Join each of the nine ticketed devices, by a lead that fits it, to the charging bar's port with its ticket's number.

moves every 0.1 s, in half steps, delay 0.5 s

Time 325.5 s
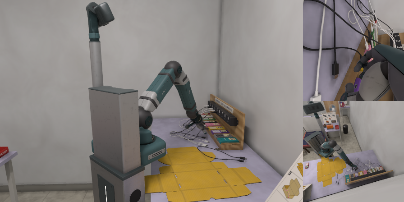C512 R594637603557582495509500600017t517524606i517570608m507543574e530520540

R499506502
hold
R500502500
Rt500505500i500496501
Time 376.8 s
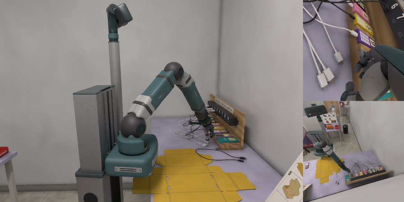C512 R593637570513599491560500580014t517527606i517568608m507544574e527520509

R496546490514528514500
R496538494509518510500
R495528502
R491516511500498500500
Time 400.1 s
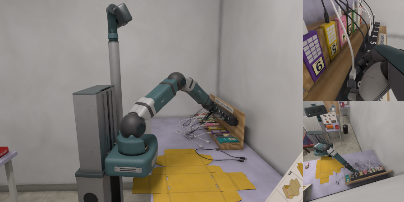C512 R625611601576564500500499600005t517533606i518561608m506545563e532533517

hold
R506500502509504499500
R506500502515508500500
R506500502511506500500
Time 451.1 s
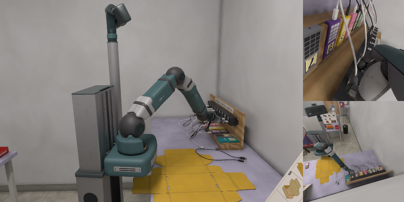C512 R622611585594534505494501600000t518540603i520552604m507545563e531526512

R486464507501500513500t501500500
R475458507500506532500t501503499i500501501
R467456506499510549500t500502500i501495499
R471462503500512548500i501494499
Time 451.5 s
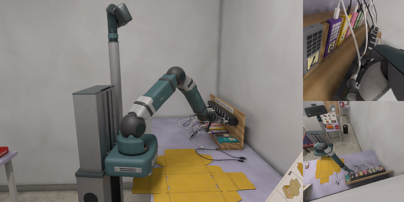C512 R622611584594534505494501600008t518530605i519562604m507543572e531526512

R480474501499512534500
R491488501499506519500i500498499
R498494499
hold
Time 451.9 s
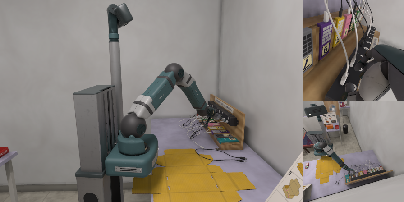C512 R619606585589545504495500600019t517525607i516574609m507544574e527520509

hold
R490496487506508511500
R478492476511516522500
R466490462515526532500
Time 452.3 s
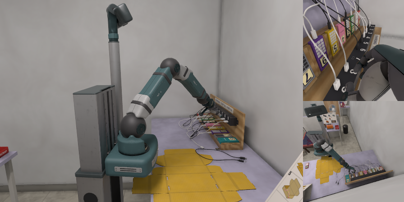C512 R614601586575567498503500600015t517526607i517568608m507544574e523515507

R458496455517532542500
R453508451519538544500
R451524450519540544500
R453548452517540542500
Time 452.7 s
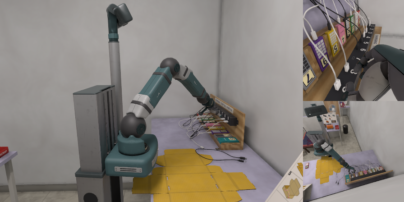C512 R613600585572569497505499600014t517527607i517568608m507544574e522514506

R454570453516540539500
R459586457514538534500
R465592464511534531500
R468594467510532528500
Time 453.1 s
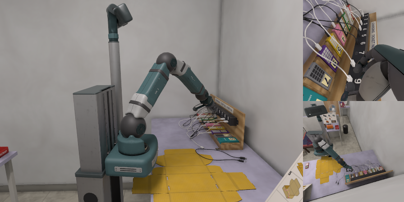C512 R603601576549587493529491595014t517526607i517568608m507544574e518508501

R470588468510528523500
R474570474506522518500
R483548482504516512500
R493524491
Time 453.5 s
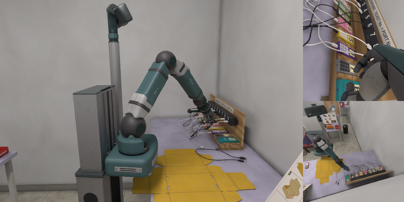C512 R592615566520598495558492581014t517526607i517568608m507544574e518507499

R497508497501502503500
hold
R500498500500500500500
R499500502
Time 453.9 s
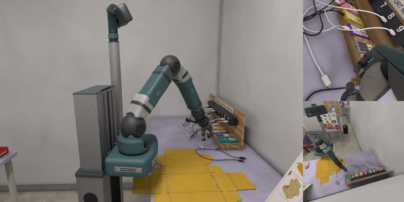C512 R585634560502600499575499567014t517526607i517568608m507544574e523512502

R493510512502500501500
R486524524504500502500
R482538529505502504500
R481546525
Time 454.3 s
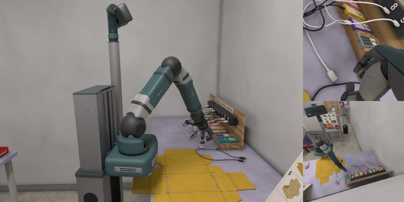C512 R583637559499600501577500564014t517526607i517568608m507544574e524513503

R489542515504500502500
R495534507
R499520502
hold
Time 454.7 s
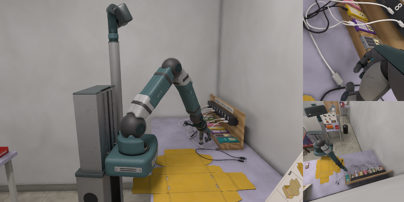C512 R581640562498600502577500564014t517526607i517568608m507544574e524515505

R500500500500500500500
hold
Rt501504500i501495500
hold
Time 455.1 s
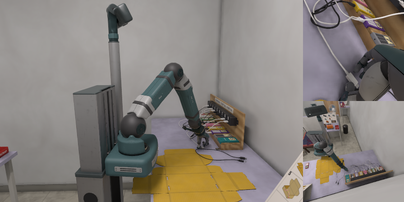C512 R579649565497600504577500563014t517526607i517568608m507544574e527521510

R500500500i501495500
Rt500503499i500495500
Ri500495500
Rt500503500i500495500
Rt501503500i501495500
Rt500501500i500499500
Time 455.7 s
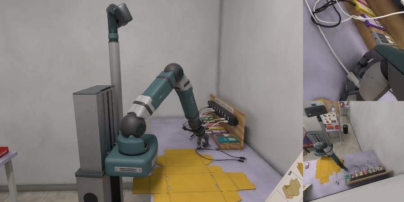C512 R579649565497600504577500563011t517528607i518564608m507544574e527521510

Rt501504498i501495498m500500499
Rt501509496i502491495m500500497
Rt501513494i502488493
Ri502488493m500500497
